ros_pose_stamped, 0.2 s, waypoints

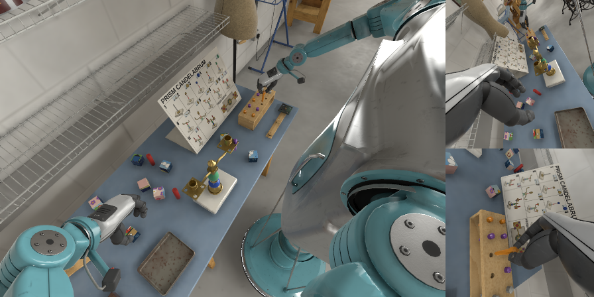R 418 -423 157, 18 -19 -96, 72 69 0, 3, tips 15 33 124, 16 58 126, 7 44 66. L 401 340 363, 0 0 -100, -33 94 0, 40, tips 15 -19 124, 24 -74 126, 6 -74 125. Base. Camera 145 347 875, 31 -46 -83, -85 -52 -3
right_pose: {position: {x: 0.4175, y: -0.4227, z: 0.1573}, orientation: {x: 0.391, y: 0.911, z: -0.053, w: 0.121}}
right_gripper: {position: 0.0033}
right_thumb: {thumb_x: 0.0152, thumb_y: 0.0327, thumb_z: 0.1243}
right_index: {index_x: 0.0159, index_y: 0.0581, index_z: 0.1257}
right_middle: {middle_x: 0.0067, middle_y: 0.0439, middle_z: 0.0661}
left_pose: {position: {x: 0.4008, y: 0.3395, z: 0.3630}, orientation: {x: 0.170, y: -0.986, z: -0.001, w: 0.002}}
left_gripper: {position: 0.0398}
left_thumb: {thumb_x: 0.0155, thumb_y: -0.0194, thumb_z: 0.1244}
left_index: {index_x: 0.0236, index_y: -0.0743, index_z: 0.1257}
left_middle: {middle_x: 0.0064, middle_y: -0.0740, middle_z: 0.1253}
base: {forward: 0.0000, left: 0.0000, turn_left: 0.000}

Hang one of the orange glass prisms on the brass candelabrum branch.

right_pose: {position: {x: 0.4136, y: -0.3897, z: 0.1897}, orientation: {x: 0.393, y: 0.910, z: -0.051, w: 0.118}}
right_gripper: {position: 0.0000}
right_thumb: {thumb_x: 0.0161, thumb_y: 0.0445, thumb_z: 0.1204}
right_index: {index_x: 0.0178, index_y: 0.0465, index_z: 0.1217}
right_middle: {middle_x: 0.0066, middle_y: 0.0439, middle_z: 0.0640}
left_pose: {position: {x: 0.4006, y: 0.3398, z: 0.3629}, orientation: {x: 0.170, y: -0.986, z: -0.001, w: 0.002}}
left_gripper: {position: 0.0400}
left_thumb: {thumb_x: 0.0153, thumb_y: -0.0195, thumb_z: 0.1243}
left_index: {index_x: 0.0236, index_y: -0.0741, index_z: 0.1257}
left_middle: {middle_x: 0.0058, middle_y: -0.0734, middle_z: 0.1252}
